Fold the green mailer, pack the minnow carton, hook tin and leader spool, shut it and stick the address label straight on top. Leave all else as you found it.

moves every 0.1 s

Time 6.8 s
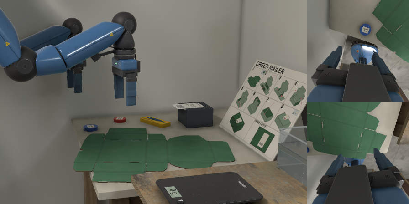C513 R477581602500600500539500408094e409546569 L425590690500600500539500408094e354553661

hold
B502501498
B506503493
B511505487
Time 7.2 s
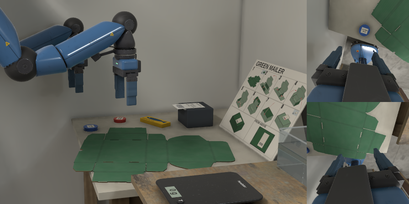C513 R478580601500600500537500407094e409546569 L427590690500600500537500407094e355553661

R501501501 B517508480
B523510474
B527512470
B529513467
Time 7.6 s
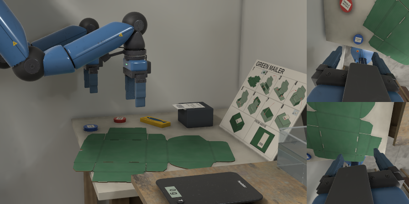C513 R487581597500600500530500405094e414546571 L443590690500600500530500405094e368553666

B531514465
B532514463
B531513463
B529512465
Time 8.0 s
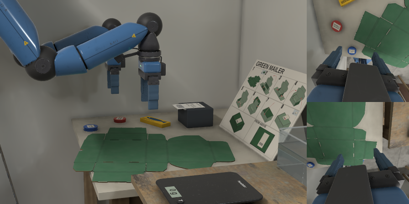C513 R497581590500600500519500402094e422546572 L464591687500600500519500402094e387553672

B527512469
L499499499 B524511473
B519509477
B514506483
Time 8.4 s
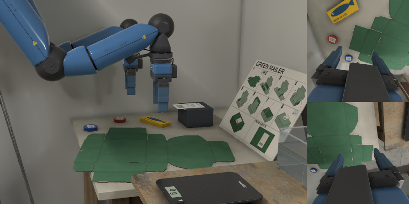C513 R504581585500600500511500401094e428546572 L479591684500600500511500401094e401553675

B508504490
hold
hold
hold
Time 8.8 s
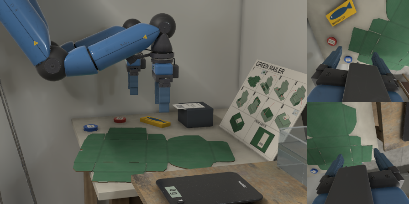C513 R505581583500600500510500400094e429546572 L481590683500600500510500400094e404553675

hold
hold
hold
R482511509500489496460 L504507488498510497500
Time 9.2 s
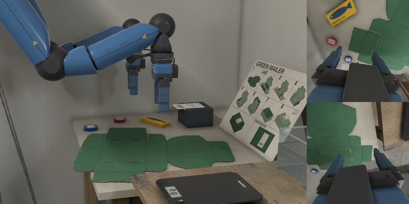C513 R504581584501600500512500401094e429546572 L481591682501600500508500400094e404553675

R462521517501477494460 L505514476495520495500
R452524520500473497460 L504515472494524494500
R451523520499473501500 L505514471494524493500
R453525519499474504460 L505516471494524493500
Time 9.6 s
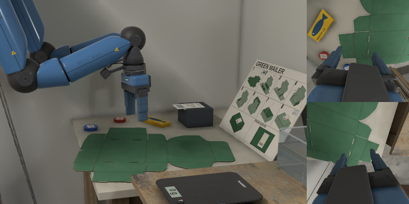C513 R484592593503600501550499413066e410555572 L483598670508599489472492404094e401555674

R455525519499474504460 L507517472494524493500
R455525520499474503460 L508517472494524493500
R455525520500473501460 L507516472494524494500
R454525520500473500460 L505515472494523494500
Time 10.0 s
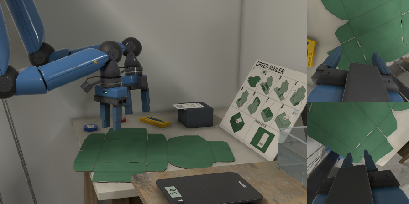C513 R464603602500600500580500441030e394558570 L486605657510597477438488422094e400555672

R453525519500474500463 L504514472494523493500
R454524519500474501500 L504514471494524493500
R455524520501474501500 L505515472494524493500
R456525520501474500500 L505516472494523493500
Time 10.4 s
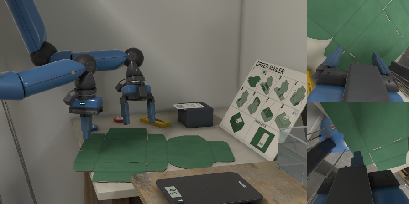C513 R444614611500600500597500477000e382559564 L488612645509593464414490450094e402554671

R458526518500475500500 L505516472494523494500
R471528512500483501500 L505515473494524494500
R486528506501493501500 L504515473494524493500
R496518502501498501500 L504515472494524493500
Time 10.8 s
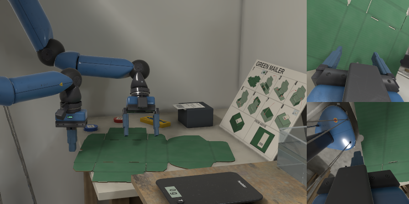C513 R433626616500600500600500498000e377559559 L490619632503588454401496485094e409551669

L504515474495522494500
L502516485497513496500
L500517496
L499516499
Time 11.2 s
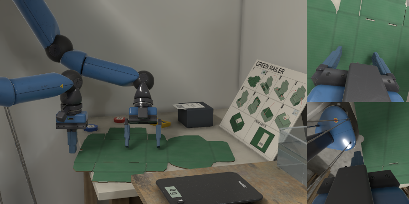C513 R434626616499600500600501498000e378559560 L490627627499586450400500502094e416548666

L500514498500500500500
L499512498
R502501500500500500500
L498512499
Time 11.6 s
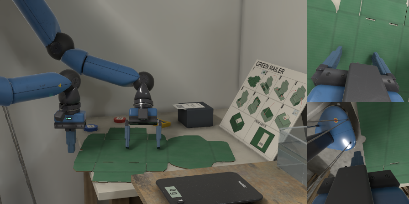C513 R433626616500600500600500498000e378559560 L491627627499586449400500502094e419546666

hold
hold
hold
R503500500
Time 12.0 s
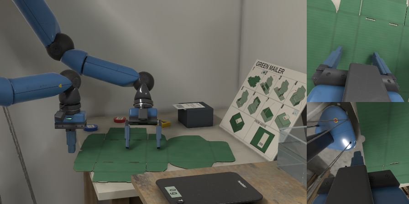C513 R433626616500600500600500498000e378559560 L491627627499586449400500502094e419546666

hold
hold
hold
R505507498
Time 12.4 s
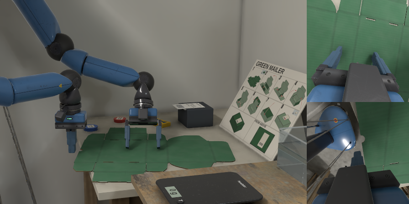C513 R433626616500600500600500498000e378559560 L491627627499586450400500502094e418546666

R508512497
R511509498
R514503499
R512498500
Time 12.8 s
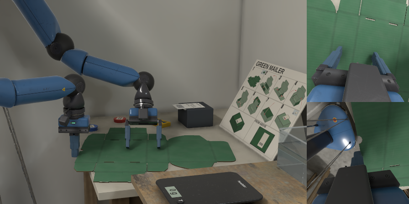C513 R436629615499600500600501498000e379559561 L491627627499586450400500502093e419546666

R510495501
R510489501
R511484502
R514481502
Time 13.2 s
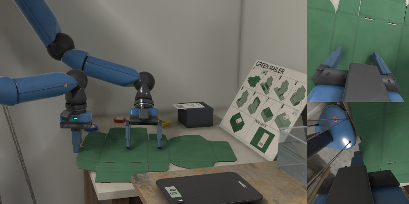C513 R437625615498600499600502498000e380559562 L491627627499586450400500501093e419546666

R517478502 L496512498
R523477502
R528478502
R535482502
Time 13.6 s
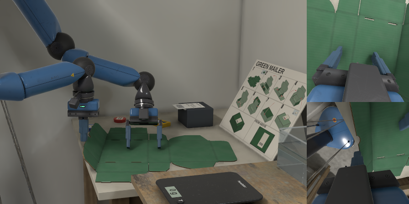C513 R445615614498600499600502499000e383559565 L491627627499586450400500502092e419546666

R539489502
R541502501
R540511500
R534518500
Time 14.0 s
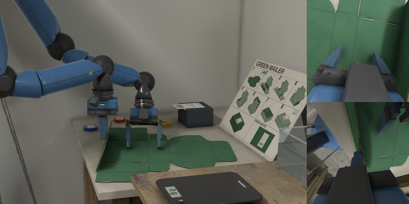C513 R461615615499600500600501498000e393558571 L491627627499586450400500502092e419546666

R527524500
R519527499
R513527499
R509524499
